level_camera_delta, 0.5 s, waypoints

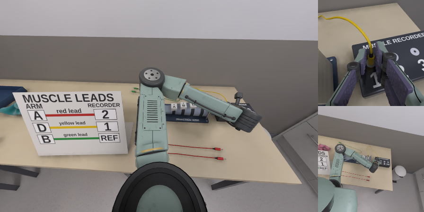R 377 439 414, 30 54 79, 94 -2 -34, 15. Base. Camera 531, 0 73 68, 100 0 0

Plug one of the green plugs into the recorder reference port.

R495490489496497497511 B500500500
